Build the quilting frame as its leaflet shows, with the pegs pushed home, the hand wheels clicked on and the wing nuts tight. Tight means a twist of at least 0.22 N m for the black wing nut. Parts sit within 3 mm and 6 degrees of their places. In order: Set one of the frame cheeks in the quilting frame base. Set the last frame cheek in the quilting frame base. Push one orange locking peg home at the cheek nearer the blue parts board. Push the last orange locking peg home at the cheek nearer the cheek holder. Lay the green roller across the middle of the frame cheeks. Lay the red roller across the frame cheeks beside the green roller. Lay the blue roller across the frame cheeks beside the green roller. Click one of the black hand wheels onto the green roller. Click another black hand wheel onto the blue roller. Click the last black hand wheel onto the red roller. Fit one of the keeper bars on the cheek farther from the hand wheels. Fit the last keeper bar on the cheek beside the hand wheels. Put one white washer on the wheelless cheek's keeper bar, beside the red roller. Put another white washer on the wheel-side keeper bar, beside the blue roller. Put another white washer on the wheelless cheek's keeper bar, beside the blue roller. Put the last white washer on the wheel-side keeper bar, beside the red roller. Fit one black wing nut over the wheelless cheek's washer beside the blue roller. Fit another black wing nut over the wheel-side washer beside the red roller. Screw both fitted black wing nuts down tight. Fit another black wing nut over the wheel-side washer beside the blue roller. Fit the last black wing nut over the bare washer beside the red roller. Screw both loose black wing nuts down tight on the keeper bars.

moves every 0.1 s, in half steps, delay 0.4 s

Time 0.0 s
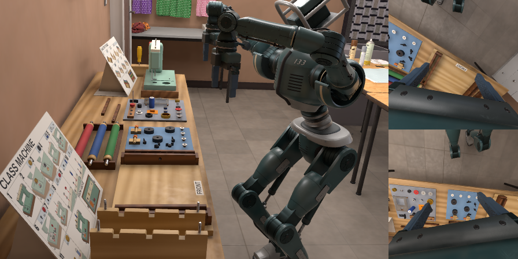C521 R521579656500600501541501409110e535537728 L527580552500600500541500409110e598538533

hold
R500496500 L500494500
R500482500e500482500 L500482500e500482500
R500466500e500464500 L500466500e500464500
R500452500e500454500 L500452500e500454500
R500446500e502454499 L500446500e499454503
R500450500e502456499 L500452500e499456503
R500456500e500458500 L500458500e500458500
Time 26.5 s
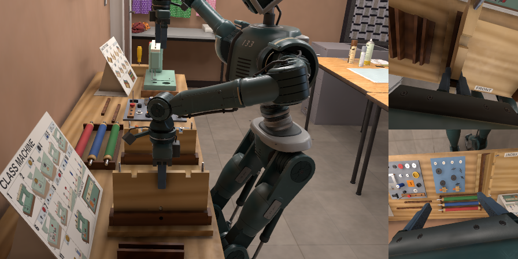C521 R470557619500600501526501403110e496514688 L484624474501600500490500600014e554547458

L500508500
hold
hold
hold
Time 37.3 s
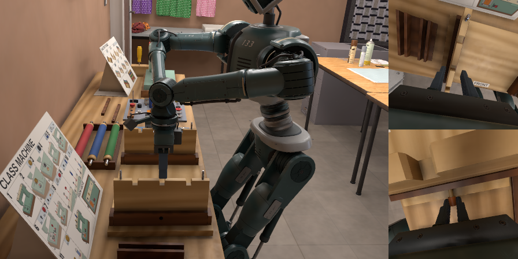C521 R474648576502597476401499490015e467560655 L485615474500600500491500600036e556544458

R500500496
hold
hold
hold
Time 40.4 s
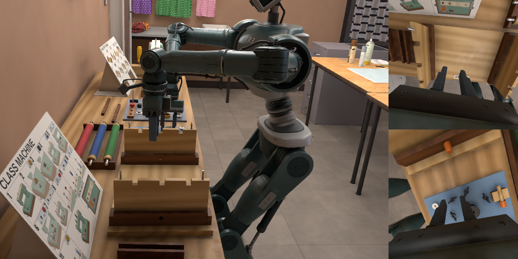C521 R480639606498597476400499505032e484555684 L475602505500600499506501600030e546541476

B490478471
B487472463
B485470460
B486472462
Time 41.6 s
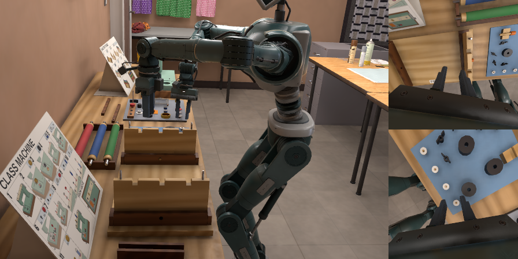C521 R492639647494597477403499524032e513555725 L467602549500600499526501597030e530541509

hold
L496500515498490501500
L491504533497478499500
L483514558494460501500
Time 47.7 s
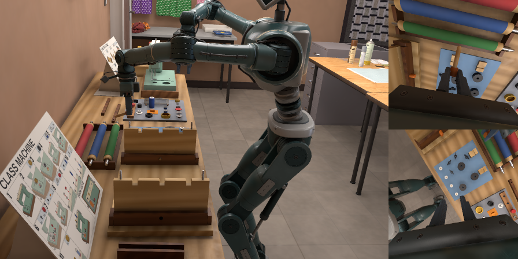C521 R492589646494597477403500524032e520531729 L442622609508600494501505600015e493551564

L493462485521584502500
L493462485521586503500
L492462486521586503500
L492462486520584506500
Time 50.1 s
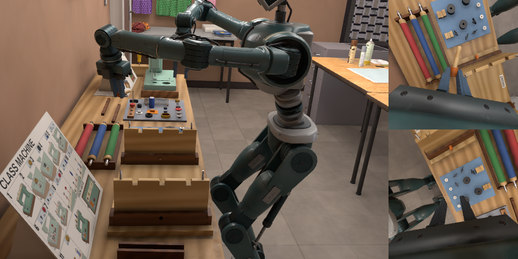C521 R489589623497597477401500512032e507531709 L440595569512597523589500455015e504548532

B502505510
B504511519
B507520534
B508528546
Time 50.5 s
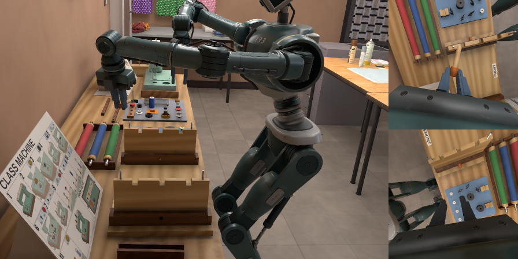C521 R489589602499597477400500501032e497531690 L446595543509596525594500465015e514548513

B509531551
B509531551
B508526544
B506520533
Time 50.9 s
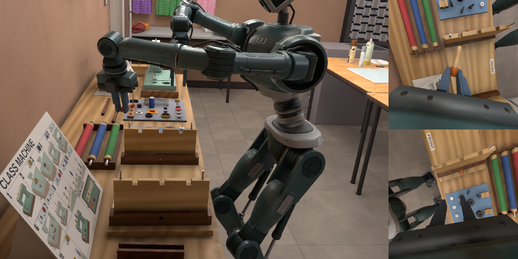C521 R488589593501597476400500495032e492531680 L449595531508597524595499470015e519548504

B504512520
B502506510
B504507514
B509515527
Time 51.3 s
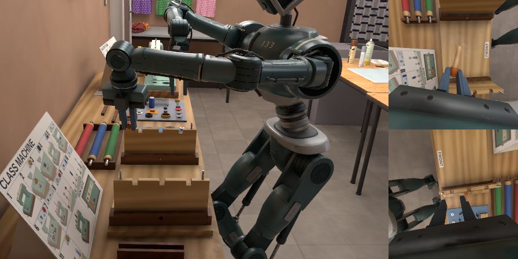C521 R490589565504597477402500481032e481531652 L461595498504596526599500485015e533548483

B514524542
B517530552
B517531554
B516527548
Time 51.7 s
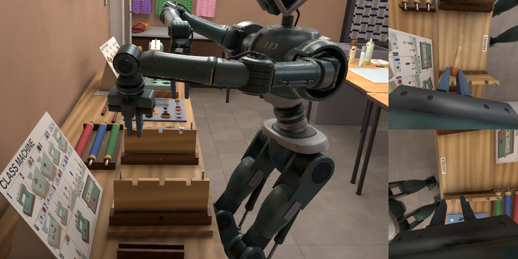C521 R492589557505597477403500476032e478531643 L465594489503597526599499489015e538548476

B512521537
B507512522
hold
hold
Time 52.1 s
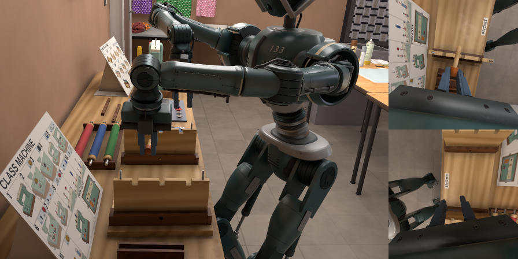C521 R495589530509597478407500463032e470531614 L479595459500596526600500503015e553548457

hold
hold
hold
hold
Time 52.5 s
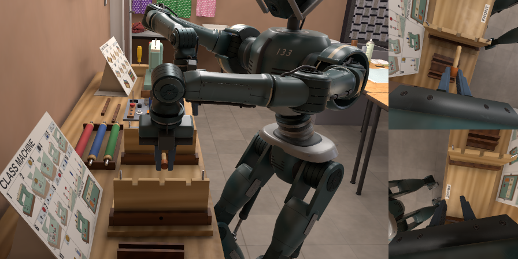C521 R499589517510597479410500456032e467531599 L488595445497596527599500511015e562548448

hold
L500516500
L500534500
L500562500
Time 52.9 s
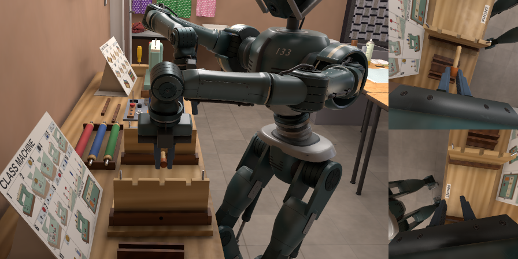C521 R499589518510597479410500456032e467531600 L487595446498597526599500510015e561548449

L498584501
L499600503
L498602501
L500602500
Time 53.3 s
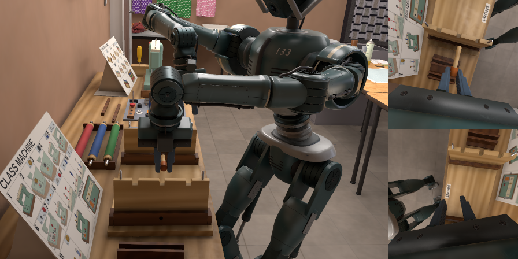C521 R499589518510597479410500456032e467531600 L487598446498597526599499511015e561549449

L499604503
L499602503
L500592504498502501500
L499568507
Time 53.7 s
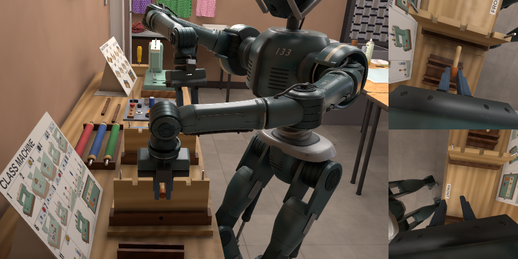C521 R499589518510597479410500456032e467531600 L487618446498596526599499511015e561559449

L499544507
L498520505
hold
L500500500
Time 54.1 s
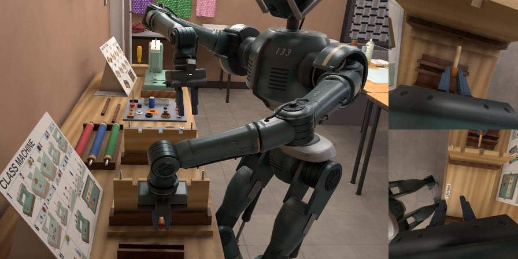C521 R499589518510597479410500456032e467531600 L487639447498597526599499510015e558569452

hold
hold
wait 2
L501502506
L500506513
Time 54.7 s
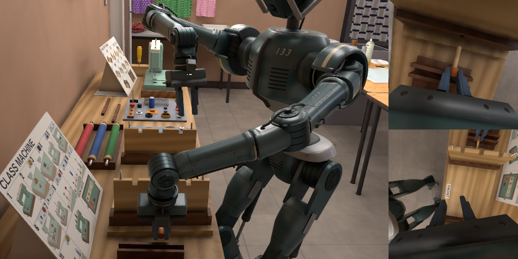C521 R499589518510597479410500456032e467531600 L486645448498597526600500510015e557573454

L499510518
L498510521503500501500
L499506518
L500502513
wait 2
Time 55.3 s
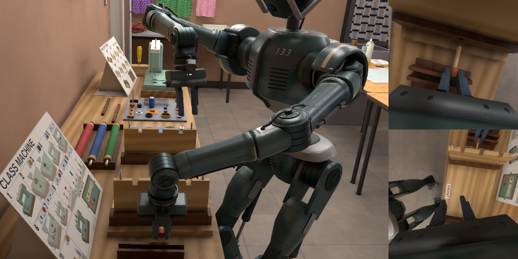C521 R499589518510597479410500456032e467531600 L486646450498597526600500510015e558573454

L499500503
L499500507
L499500512
L501500511
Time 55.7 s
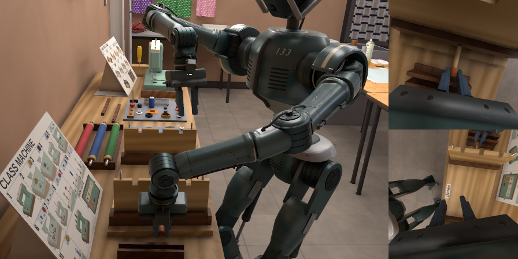C521 R499589518510597479410500456032e467531600 L486647453497596527600500510015e558574453

L499500507
L499500507
hold
hold
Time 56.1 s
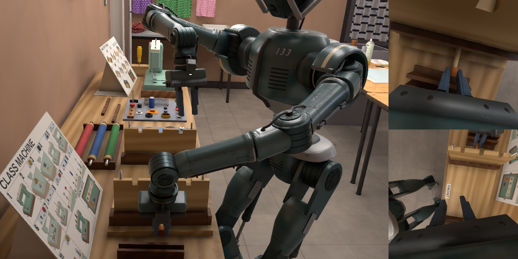C521 R499589518510597479410500456032e467531600 L486647454497596527600500510015e558574453

hold
L498500505
L499500512
L498500519
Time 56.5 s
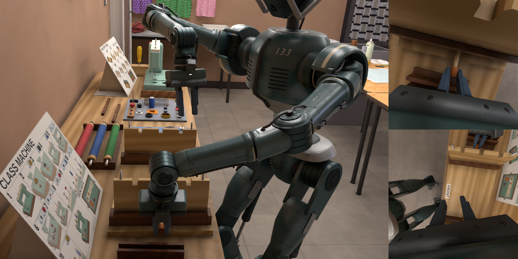C521 R499589518510597479410500456032e467531600 L486647456497596527600500510015e559573453

L498500521
L497500523
L497500523
L497498523
L497498523
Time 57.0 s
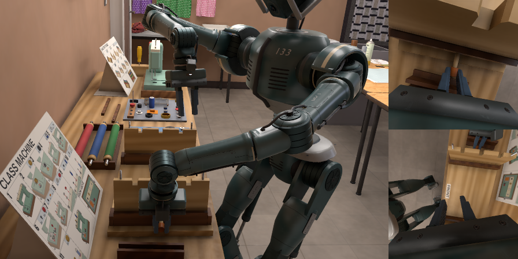C521 R499589518510597479410500456032e467531600 L486647458497596527600500510015e559573453

L498500521
L499500516
L500500509
hold
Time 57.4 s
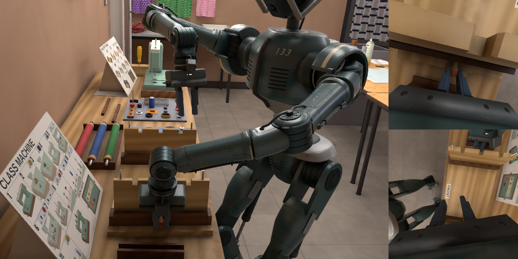C521 R499589518510597479410500456032e467531600 L485647463497596526600500510015e559573453

hold
L501500502
L500500500500500500517
hold
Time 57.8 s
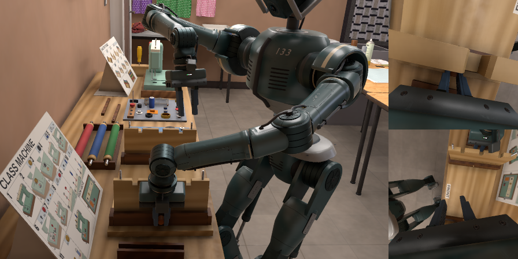C521 R499589517510597479410500456032e467531599 L485647465497596526600500510015e559573453

hold
hold
hold
hold
R488498512500502500514 L500484496
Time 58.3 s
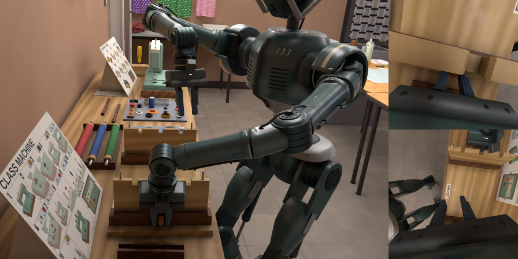C521 R499589518510597479410500456032e467531600 L485647465497597526600500510029e559573453

R472498526503504501500 L502466490
R451496547504506500500 L501458488
R432494562507508501500 L502462490
R419492572507508501500 L499476494
